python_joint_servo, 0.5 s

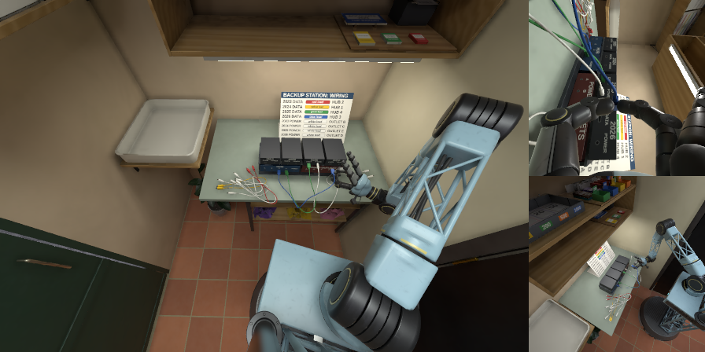R joints 20 63 -7 118 -94 -98 -1, 603 41 139, 32 95 3, -1 -3 100, 3, tips 0 -16 158, 30 126 155, 0 10 159, -30 126 156. Torso joints 597. Base. Camera 8 222 896, 53 16 -83, 28 -96 0
arm.servo_j([0.344, 1.092, -0.117, 2.056, -1.641, -1.707, -0.009])
arm.gripper.move(0.003)
arm.move_thumb(0.000, -0.016, 0.158)
arm.move_index(0.030, 0.126, 0.155)
arm.move_middle(0.000, 0.010, 0.159)
arm.move_ring(-0.030, 0.126, 0.156)
torso.move(0.597)
base.move(0.000, 0.000, 0.000)

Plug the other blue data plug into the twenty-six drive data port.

arm.servo_j([0.335, 1.156, -0.101, 1.967, -1.593, -1.677, 0.031])
arm.gripper.move(0.000)
arm.move_thumb(0.000, 0.002, 0.145)
arm.move_middle(0.000, -0.016, 0.141)
arm.move_ring(-0.030, 0.126, 0.155)
